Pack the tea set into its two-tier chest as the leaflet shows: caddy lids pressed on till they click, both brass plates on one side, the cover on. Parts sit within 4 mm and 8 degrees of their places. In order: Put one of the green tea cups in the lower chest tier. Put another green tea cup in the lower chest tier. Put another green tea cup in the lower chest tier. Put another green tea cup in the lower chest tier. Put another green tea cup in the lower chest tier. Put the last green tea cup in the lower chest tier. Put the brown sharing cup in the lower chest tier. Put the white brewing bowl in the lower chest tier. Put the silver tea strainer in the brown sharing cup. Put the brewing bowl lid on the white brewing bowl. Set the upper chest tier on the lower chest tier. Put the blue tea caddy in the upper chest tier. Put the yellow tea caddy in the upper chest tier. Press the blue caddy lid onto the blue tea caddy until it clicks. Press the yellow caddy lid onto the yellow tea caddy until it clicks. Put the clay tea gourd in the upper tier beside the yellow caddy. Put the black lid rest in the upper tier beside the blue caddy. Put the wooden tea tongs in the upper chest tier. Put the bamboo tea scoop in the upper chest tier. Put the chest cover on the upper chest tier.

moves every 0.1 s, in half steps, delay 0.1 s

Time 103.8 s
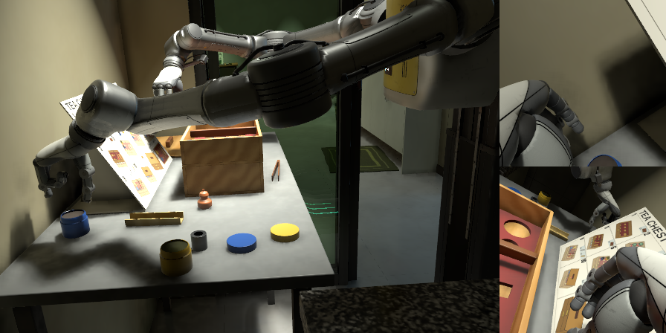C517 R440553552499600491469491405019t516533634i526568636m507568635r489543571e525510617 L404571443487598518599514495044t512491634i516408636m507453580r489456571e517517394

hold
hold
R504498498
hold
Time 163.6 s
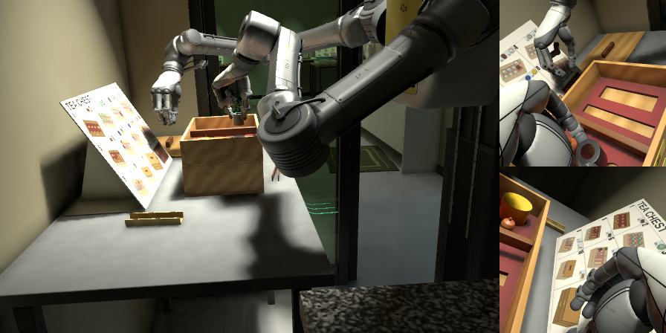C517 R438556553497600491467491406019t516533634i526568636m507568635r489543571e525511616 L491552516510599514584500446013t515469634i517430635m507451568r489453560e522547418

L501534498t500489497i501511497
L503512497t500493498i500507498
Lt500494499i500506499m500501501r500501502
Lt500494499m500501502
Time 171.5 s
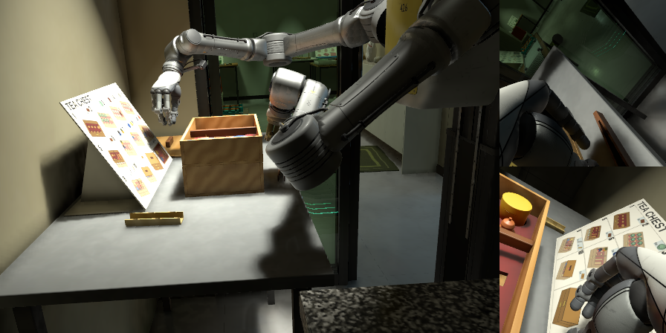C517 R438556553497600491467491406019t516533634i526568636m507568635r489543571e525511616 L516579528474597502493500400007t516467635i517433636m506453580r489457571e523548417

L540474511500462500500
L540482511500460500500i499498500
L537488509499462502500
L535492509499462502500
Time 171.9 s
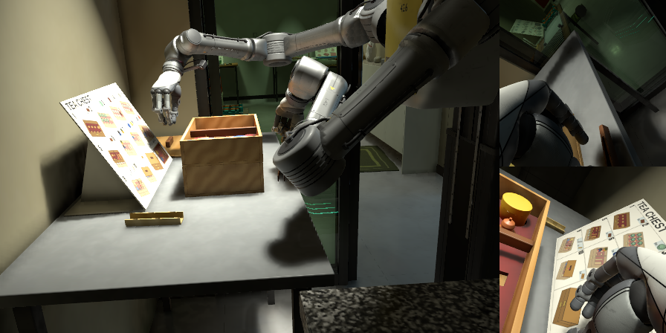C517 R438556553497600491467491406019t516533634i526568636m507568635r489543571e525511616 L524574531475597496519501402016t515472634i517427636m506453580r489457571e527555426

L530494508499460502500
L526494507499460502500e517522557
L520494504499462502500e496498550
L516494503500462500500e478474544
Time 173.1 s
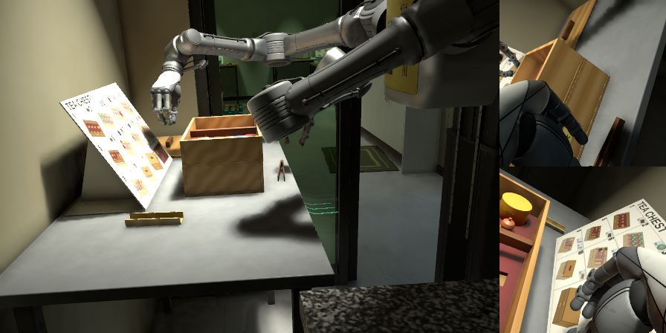C517 R438556553497600491467491406019t516533634i526568636m507568635r489543571e525511616 L528571531487597478588501453016t515472634i516427636m506453580r489457571e512531454

L474494490498462499500e473418522
L472500489500462500500e483438517
L471508488500464500500e489460509
L472518486500466500500e495478506
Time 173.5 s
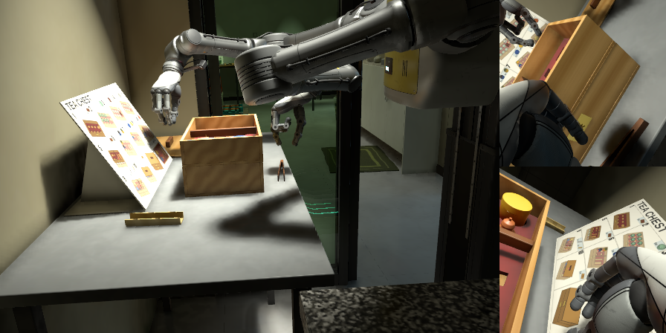C517 R438556553497600491467491406019t516533634i526568636m507568635r489543571e525511616 L522572529494597475598500479016t515472634i516427636m506453580r489457571e508517458

L479530490500476500500e496484505
L490534494500488500500e496482505
L497522497500496500500e498486506
hold
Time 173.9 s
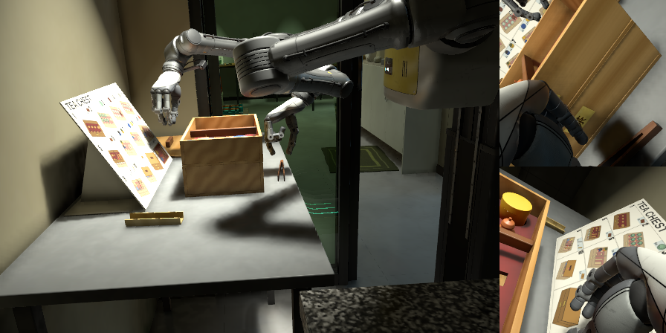C517 R438556553497600491467491406019t516533634i526568636m507568635r489543571e525511616 L519578527498597474600500491016t515472634i516427636m506453580r489457571e508515459

hold
hold
L501524498e499486507
L503548500e499470520
L503550500e499468523
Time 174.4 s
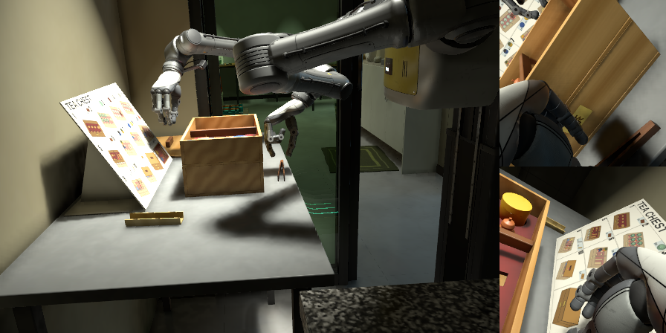C517 R438556553497600491467491406019t516533634i526568636m507568635r489543571e525511616 L519582528498596474600500491016t515472634i516427636m506453580r489457571e508511462

L501538498t501497500i500503500e501490511
L500522497t501494500i500507500e502504501
L503508497t501494500
Lt501495500i501507500
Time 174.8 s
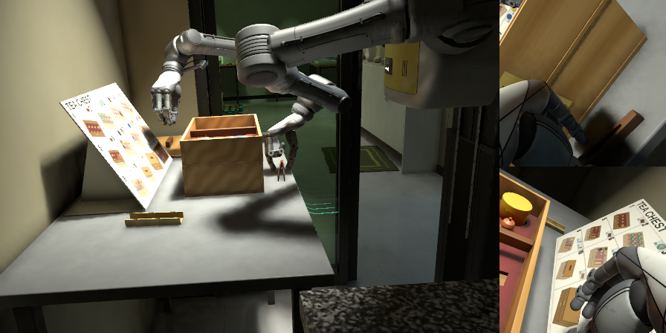C517 R438556553497600491467491406019t516533634i526568636m507568635r489543571e525511616 L519589528498596474600500491010t515468634i516431636m506453580r489457571e508510464

Lt501495500i501507500
Lt501495500i501507500
Lt501495500i501507500
Lt500496499i500506498
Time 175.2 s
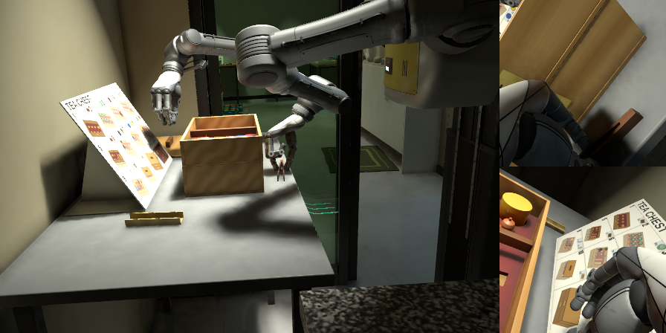C517 R438556553497600491467491406019t516533634i526568636m507568635r489543571e525511616 L519589528498597474600500491003t516464635i517437637m506453580r489457571e508510464

Lt501492497i502510496m500500497r500500498
Lt501486495i502514494r500500497
Lt501486495m500500496r500500497
Lt501485495i502514495m500500497r500500497
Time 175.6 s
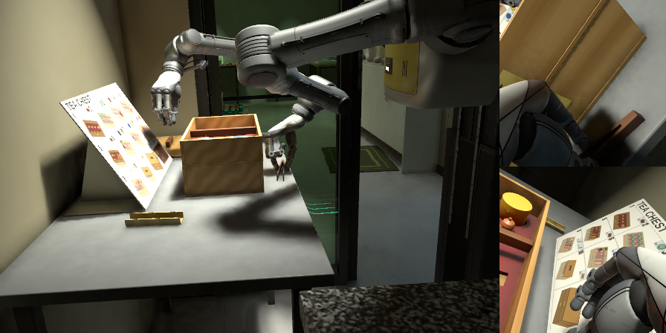C517 R438556553497600491467491406019t516533634i526568636m507568635r489543571e525511616 L519589528498597474600500491002t516464634i517439636m506453578r489457569e508510464

Lt501486496m500500497r500500497
L501496498t501486496m500500497r500500497
L501482498t501486496m500500497r500500497e496470507
L501460498t501486496m500500497r500499497e494442513
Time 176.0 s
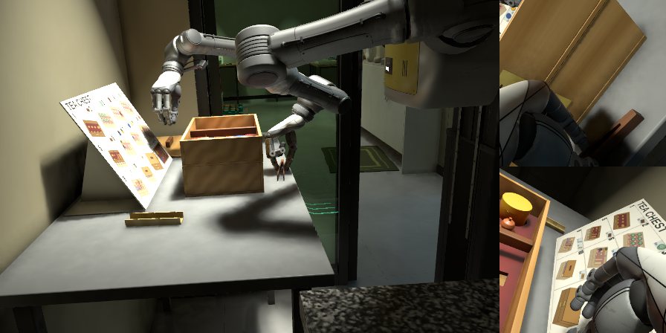C517 R438556553497600491467491406019t516533634i526568636m507568635r489543571e525511616 L519588528498597474600500491002t516464634i517439636m506453574r489457565e508508464

L503430500t501486496m500500497r500499497e492412512
L504406501500504500500t501486496m500500497r500499497e493396508
L505392504500510500500t501486496m500500497r500499498e495394496
L506390508500516497500t501486496m500500497e504382495
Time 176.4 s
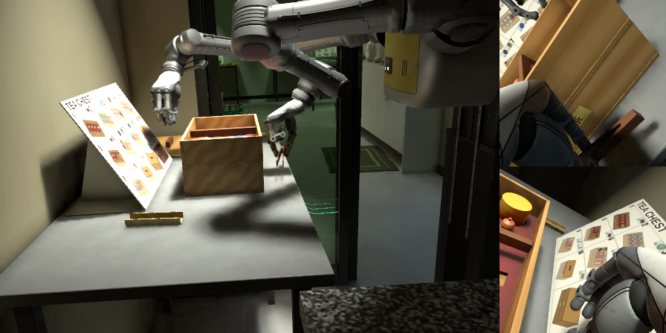C517 R438556553497600491467491406019t516533634i526568636m507568635r489543571e525512616 L519573528497597474599500489002t516464634i517439636m507452571r489455562e507488466

L505400515498524496500t501486496m500499498r500498499e508390494
L505418518498532496500t501486496m500499498e506422484
L504444520498536496500t501486496
L499462520498538496500t501486496
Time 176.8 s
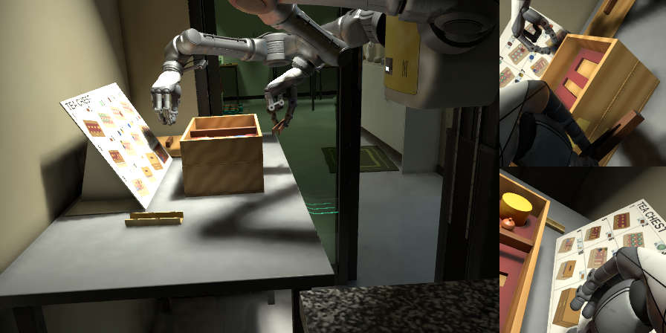C517 R438556553497600491467491406019t516533634i526568636m507568635r489543571e525511616 L520554532494597475595498470002t516464634i517439636m507451568r489453560e508470463

L494476519500538497500t501486496
L491482516500538497500t501486496e491504465
L487484515498540496500t501486496e489510461
L481484513498540496500t501486496e492504461
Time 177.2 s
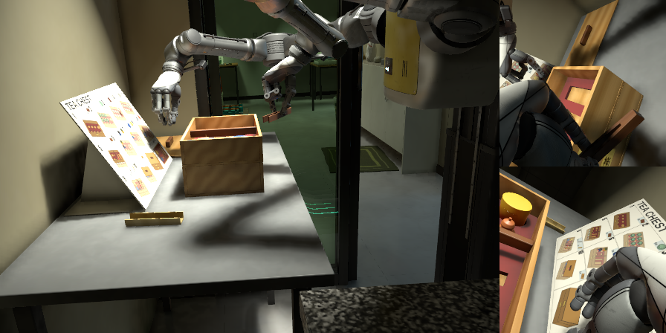C517 R438556553497600491467491406019t516533634i526568636m507568635r489543571e525511616 L518549536489596475583495444002t516464634i517439636m507451568r489453560e507469458

L474484512500538497500t501486496e493500459
L468484509500538497500t501486496e494496455
L461484506500540497500t501486496e495494454
L454486505500540497500t501486496
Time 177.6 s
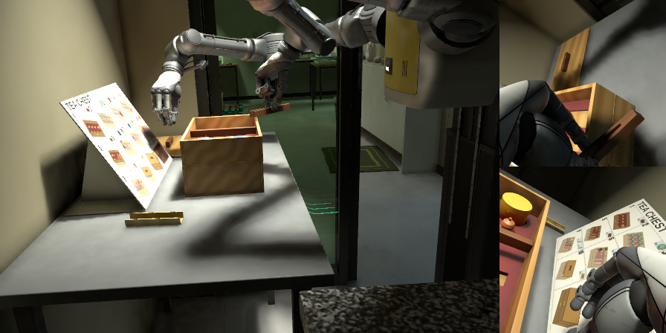C517 R438556553497600491467491406019t516533634i526568636m507568635r489543571e525511616 L513547539485596477566492426002t516464634i517439636m507451568r489453560e506468452

L448486502498538499500t501486496
L442486500497538497500t501486496
L436486500497540497500t501486496
L432490499498540499500t501486495
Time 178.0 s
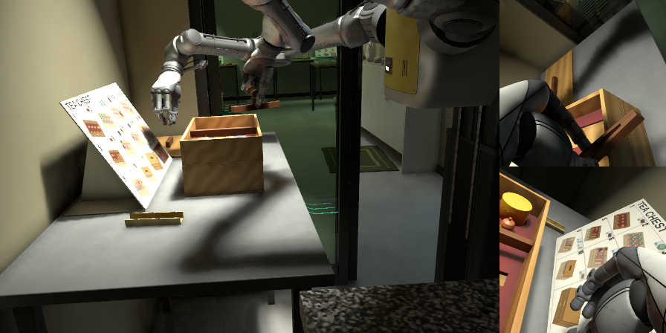C517 R438556553497600491467491406019t516533634i526568636m507568635r489543571e525511616 L500544540480596480539489409002t516464634i517439636m507451568r489453560e505465442

L430502495498538499500t501486495
L430518495498536499500t501486496
L439544494498530499500t501486496e495524503
L453566496499524502500t501486496e492538509
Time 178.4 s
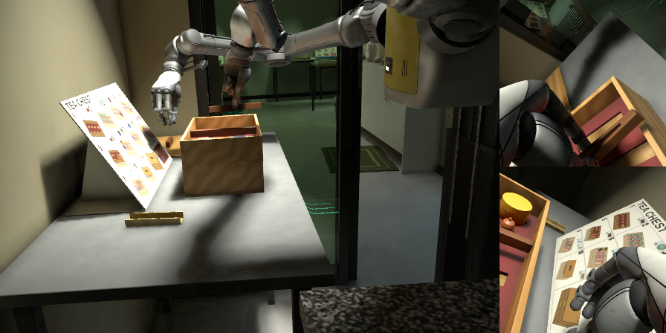C517 R438556553497600491467491406019t516533634i526568636m507568635r489543571e525511616 L487545540477596483515487402002t516464634i517439636m507451568r489453560e505465439

L474568496500514503500t501486496
L491556498502506501500t501486496
L500530497t501486496
L503510497500500500500t501486496
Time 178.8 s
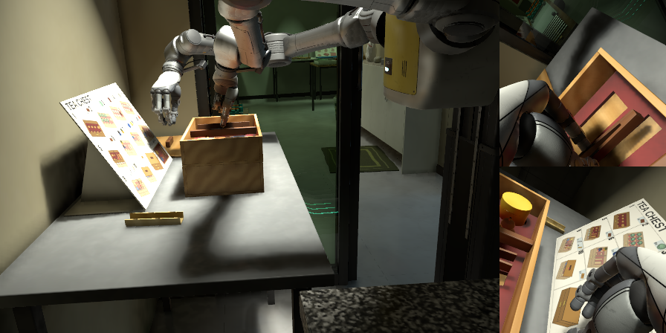C517 R438556553497600491467491406019t516533634i526568636m507568635r489543571e525511616 L479558540475596486503486401002t516464634i517439636m507451568r489453560e504474440

Lt501486496
Lt501486496
L504500498t501486496
L504512498497498500500t501486496
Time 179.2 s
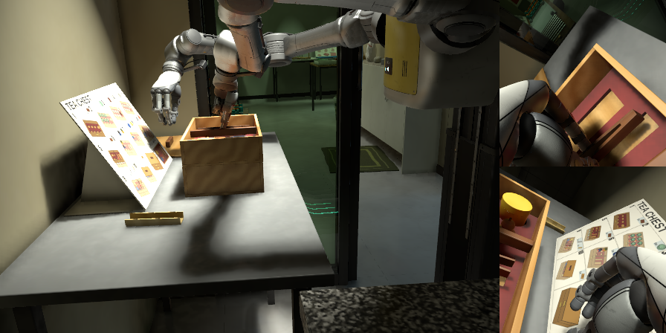C517 R438556553497600491467491406019t516533634i526568636m507568635r489543571e525511616 L479560540475596486503486401002t516464634i517439636m507451568r489453560e504475441

L504524498494498500500t501486495
L503526500t501486495
L501520498t501486496
L503510497t501486496
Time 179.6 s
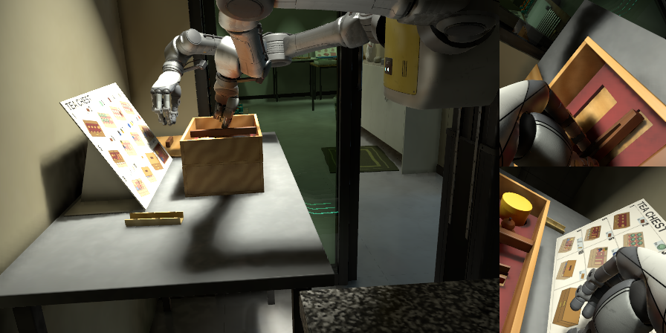C517 R438556553497600491467491406019t516533634i526568636m507568635r489543571e525511616 L480565540475595483504483401002t516464634i517439636m507451568r489453560e503477443

L503502497t501486496
Lt501486496
Lt501486496
Lt501489497i502511497
Lt500496499i500504499
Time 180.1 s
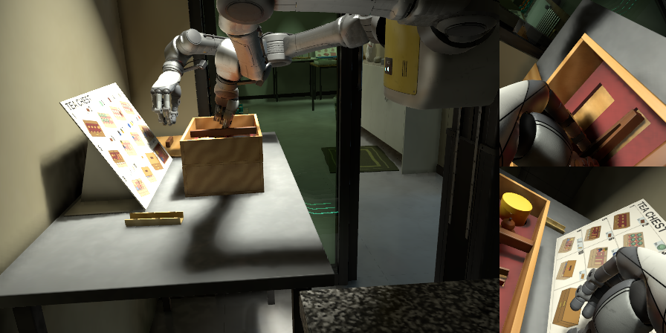C517 R438556553497600491467491406019t516533634i526568636m507568635r489543571e525511616 L479566540475595483504483401002t516464634i517439636m507451568r489453560e503479443

Lt500501500i500499500
hold
Lt500501500i500499500
Li500499500
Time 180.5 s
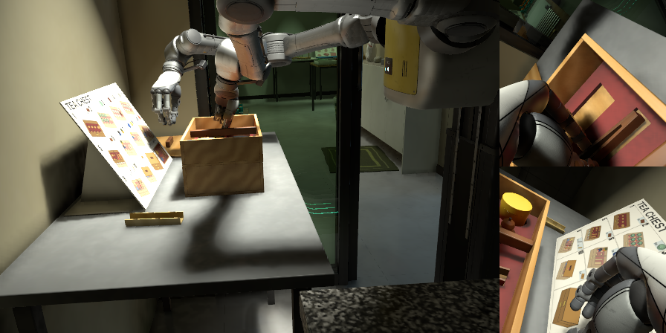C517 R438556553497600491467491406019t516533634i526568636m507568635r489543571e525511616 L479566540475595483504484401005t516466635i517437636m507451567r489453560e503479443

Lt500502500i500497500
Lt499505499i499492499m500501503r500501503
Lt499504499i498491499m500501505r500501506
Lt500501500m500501509r500501506
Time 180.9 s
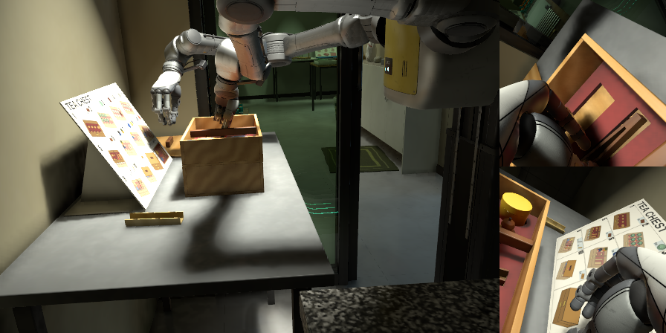C517 R438556553497600491467491406019t516533634i526568636m507568635r489543571e525511616 L479566540475595483504484401011t515470634i517432635m507452570r489454563e503479443

Lt500498500i499496499r500501506
Li499498500r500502505
Lm500500502r500502504
Li500503501m500500502
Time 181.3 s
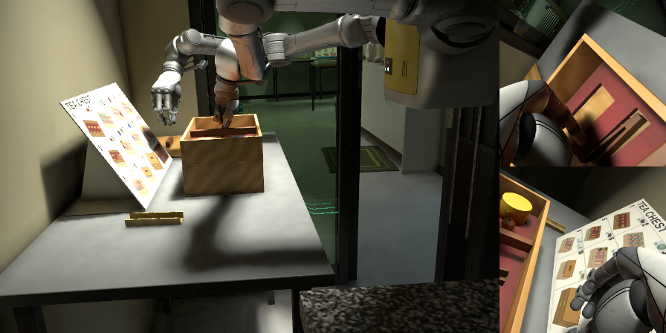C517 R438556553497600491467491406019t516533634i526568636m507568635r489543571e525511616 L479566540475595483504484401012t516468634i516428635m507453576r489456570e503479443

Lm500500502
Li500504500m500500502
Li500504500m500500502
L503484497
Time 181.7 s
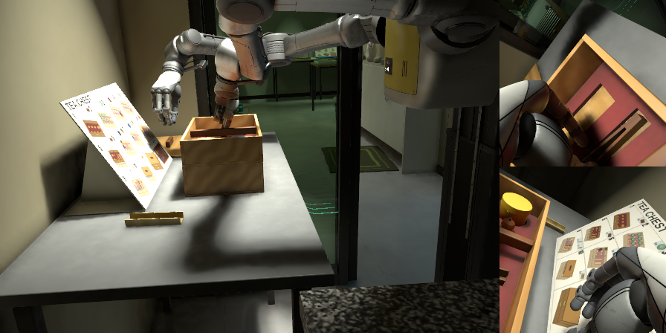C517 R438556553497600491467491406019t516533634i526568636m507568635r489543571e525511616 L480565540475595483504484401009t516468634i516431635m507453579r489457571e503479443

L503460497i500502500
L498436490i500501500
L489420480501500498500t500501500i500501500
L473424461503500497500t500497500i500501500e512444465
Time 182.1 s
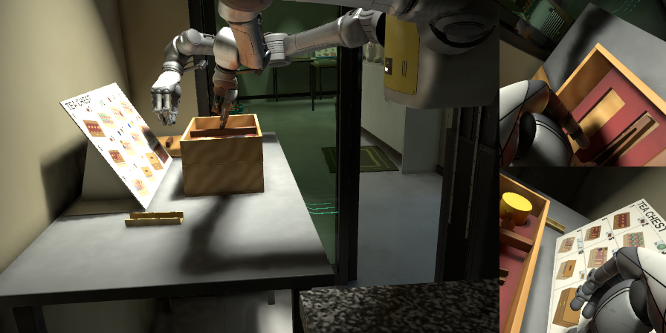C517 R438556553497600491467491406019t516533634i526568636m507568635r489543571e525511616 L479556539475595483504484401009t516468634i516433636m507453580r489457571e504473441

L456442438504500495500i501505499
L443468419505500494500t500492498i501509497m500500498r500499498
L438488409505500494500t500499500i500499500m500500501r500500501
L438504406505502494500i499497501r500500501
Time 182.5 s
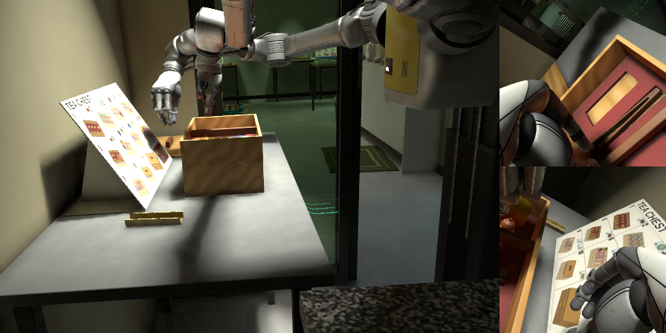C517 R438556553497600491467491406019t516533634i526568636m507568635r489543571e525511616 L467546523478597487503488401000t516463633i517439634m507453579r489456570e506466426

L440512405507502492500
L442516405507500492500e504540440
L445518402507500492500e506542444
L449518400507502492500e508548446
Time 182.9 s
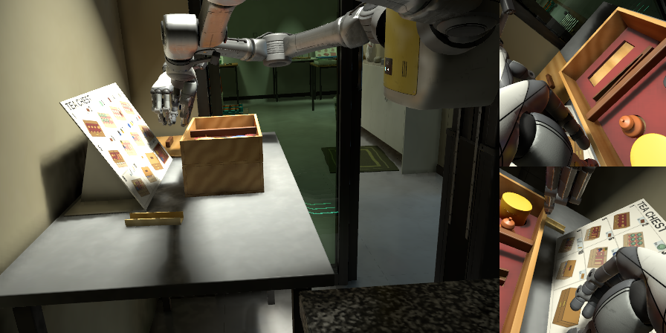C517 R438556553497600491467491406019t516533634i526568636m507568635r489543571e526511616 L454550503483598492502493400005t516465634i517434636m507453581r489457571e508473412

L455520397507502492500e509554447
L460522394507502492500e511554451
L466524393507502492500e511554457
L474524393508502491500e514548459
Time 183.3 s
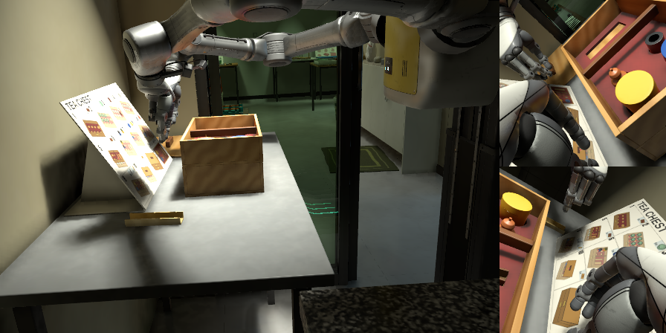C517 R438556553497600491467491406019t516533634i526568636m507568635r489543571e526511616 L446554484488599498500498400005t516465634i517434636m507453581r489457571e510481402

L484526391508502491500e516544461
L494530391508504491500e517546462
L503536394509504489500e519548463
L506550405508502491500e515550476
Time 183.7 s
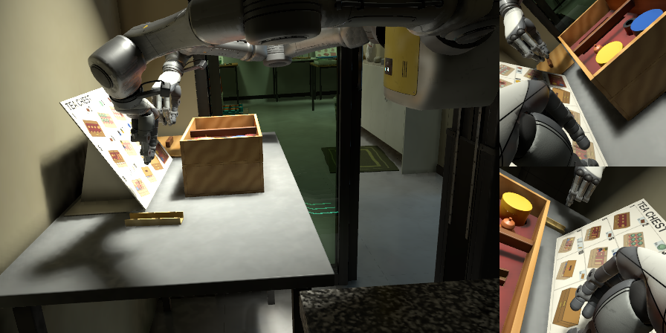C517 R438556553497600492467491406019t516533634i526568636m507568635r489543571e526512617 L443561459496600505497505400005t516465634i517434636m507453581r489457571e515492389

L507568422507502492500e511556488
L509570447502502494500e504550501
L507564474501502496500e495546514
L504536493
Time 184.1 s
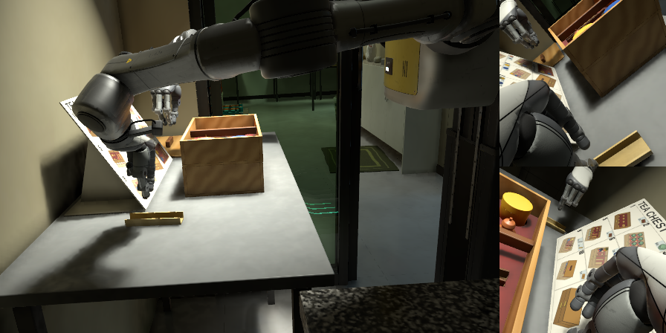C517 R438556553497600492467491406019t516533634i526568636m507568635r489543571e526511616 L444574447500600509496509400005t516465634i517434636m507453581r489457571e517500387

L504516498
L503500500
hold
hold
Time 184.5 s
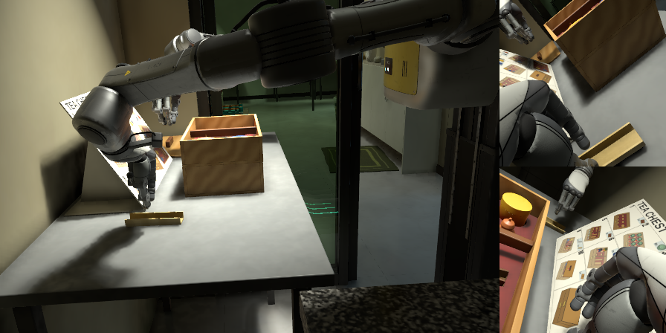C517 R438556553497600492467491406019t516533634i526568636m507568635r489543571e526511616 L444578447501600509496509400005t516465634i517434636m507453581r489457571e517503388

hold
L502498501
L503498503
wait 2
L503502500
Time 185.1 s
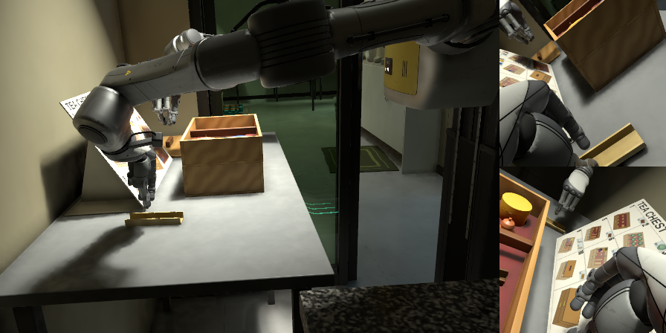C517 R438556553497600492467491406019t516533634i526568636m507568635r489543571e526511616 L444578447501600509496509400005t516465634i517434636m507453581r489457571e517503388

L503524500
L503548500
L503552500
L503542500t500499500i500502500
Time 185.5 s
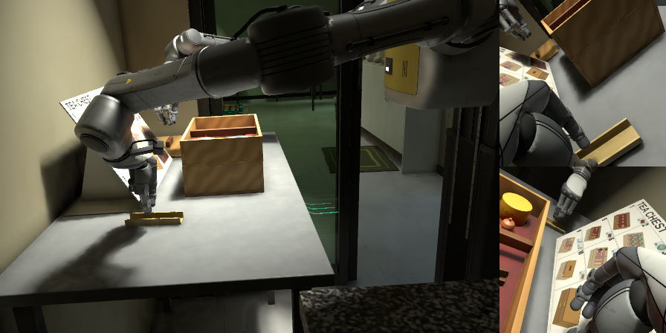C517 R438556553497600492467491406019t516533634i526568636m507568635r489543571e526511616 L444584447501600509496509400005t516465634i517434636m507453581r489457571e517508390

L503522500t501496500i501505500
L503508500i501506500
Lt501496500i501506500
L503498500t500497501i500506500
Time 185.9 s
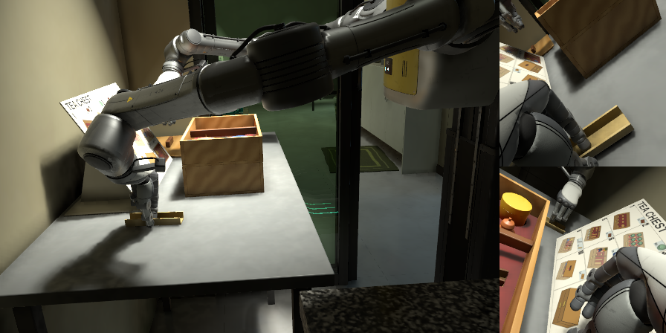C517 R438556553497600492467491406019t516533634i526568636m507568635r489543571e526511616 L444589447501600509496509400000t517462634i517438636m507453581r489457571e517510391

Lt500497501i500505500
Lt501496500
Li501505499
Lt501492497i502509497m500500498r500500498
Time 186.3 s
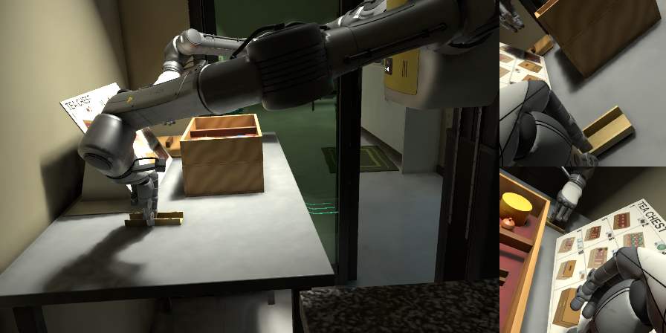C517 R438556553497600492467491406019t516533634i526568636m507568635r489543571e526511616 L444589448501600509496509400000t517460635i518442636m507453581r489457571e517510391

Lt501488495i502515494m500500496r500500497
Lt501486495i502513495r500500497
L503494500t502484494i502510496m500500496r500500497
L503478500t502484495i502508497m500500497r500500497
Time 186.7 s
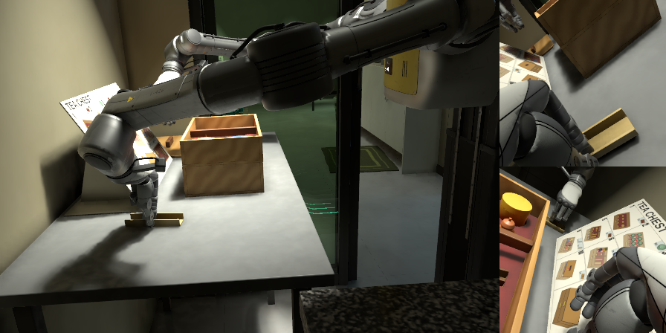C517 R438556553497600492467491406019t516533634i526568636m507568635r489543571e526511616 L444589447501600509496509400000t516462635i518447635m507453577r489457568e517510391

L503456500t502484495m500500497r500500497e497474497
L503426503t502484495i501508497m500500497r500500497e495456493
L502404507500498500500e498448490
L500394518t502484495m500500497r500499497e494450498
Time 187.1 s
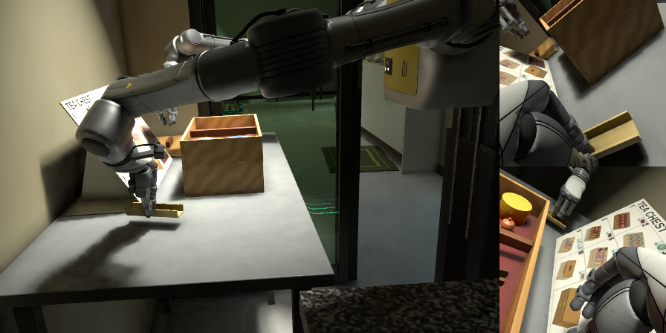C517 R438556553497600492467491406019t516533634i526568636m507568635r489543571e526511616 L444578448500600509496509400000t517461635i519447635m507453573r489456565e517501387

L498396530e492448506
Re495498493 L495404549501498498500m500500497r500499497e484454521
L493416568503496500500e478462531
L498440588503496500500e472474544
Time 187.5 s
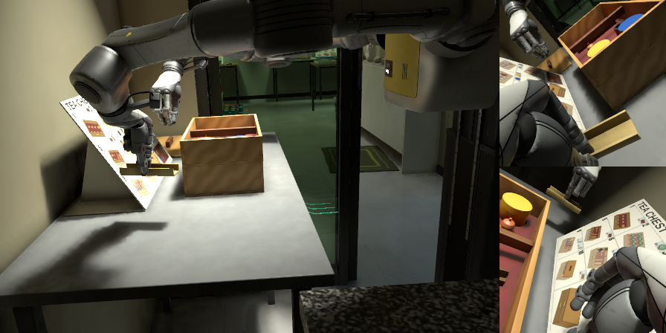C517 R438555553497600492467491406019t516533634i526568636m507568635r489543571e526511616 L443557456500600509498509400000t517461635i518447635m507453570r489455562e515490389

L501462599503496500500m500499499r500498499e471488552
L506472606503496500500e474486554
L512478606503496500500
L521480603503496500500
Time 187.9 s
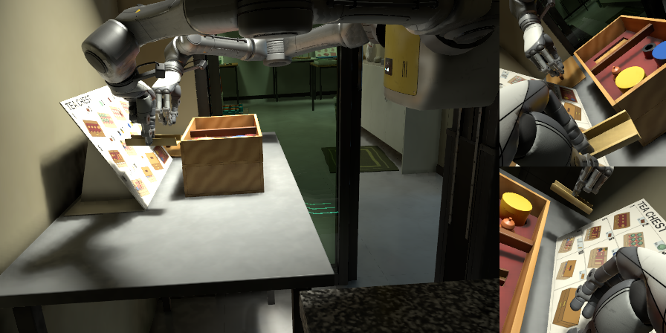C517 R438556553497600491467491406019t516533634i526568636m507568635r489543571e526511617 L443549477501599510501510401000t517461635i518447635m507452568r489454560e510486399

L528482604504496501500e482486548
L535484602504494501500
L541484599
L547484599502496501500
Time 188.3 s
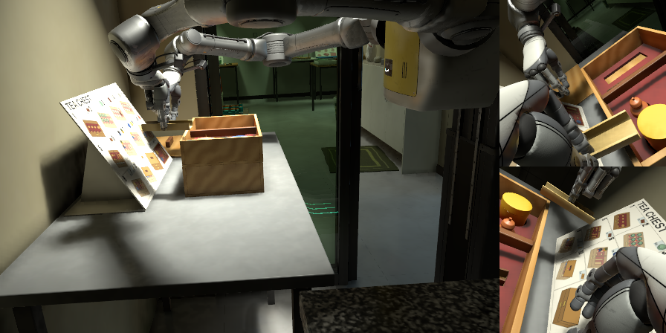C517 R438556553497600491467491406019t516533634i526568636m507568635r489543571e526511617 L449546500501599512504512401000t517461635i518447635m507452568r489453560e507482408

L551486597502496501500t504483494i501507497m500499499e489472549
L555486593504496501500e488468553
L557488592504496501500
L560492592
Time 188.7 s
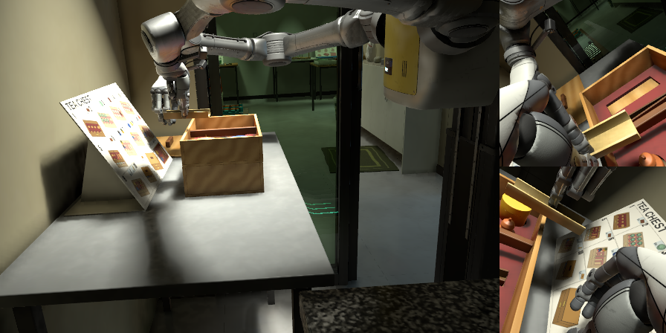C517 R438556553497600491467491406019t516533634i526568636m507568635r489543571e526511617 L458544518500599513506513401000t517461635i518447635m507451568r489453560e506476416

L562496591503498500500
L561510588503496500500e498466572
L559526581e501464581
L551546566503498503500
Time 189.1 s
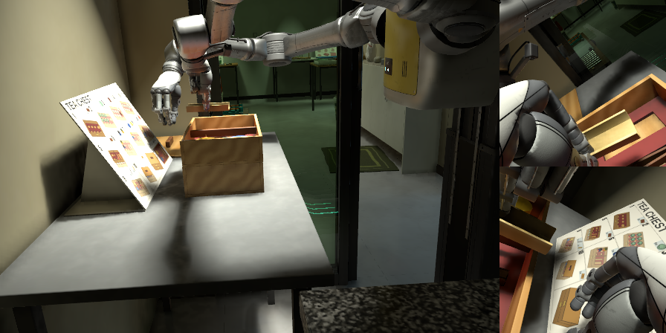C517 R438556553497600491467491406019t516533634i526568636m507568635r489543571e526511616 L470544538500599514509514401000t517461635i518447635m507451567r489453560e505468430

L540564548
L525564527502498501500
L512554511
L504530501
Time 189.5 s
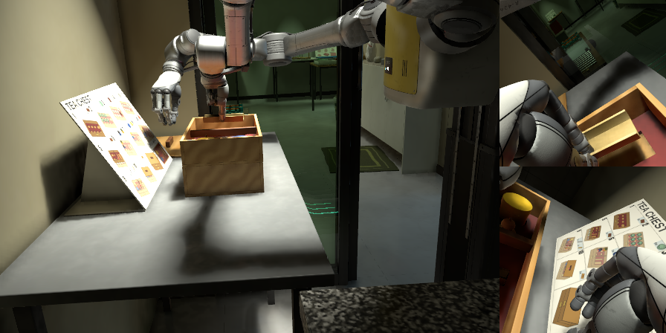C517 R438556553497600491467491406019t516533634i526568636m507568635r489543571e525511616 L478556549500599514510514402000t517461635i518447635m507451567r489453560e506463446

Lt505483494i501506497
L504498495502500501500t505483494
Lt505483494
Lt505483494
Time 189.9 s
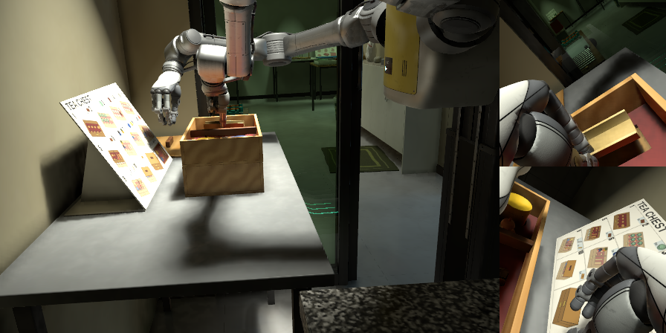C517 R438556553497600491467491406019t516533634i526568636m507568635r489543571e525511616 L478559549500599515510515402000t517461635i518446635m507451567r489453560e507463450

L507500498t505483494
Lt505483494
L510504501497498500500t505483494
L510510501493494499500t505483494
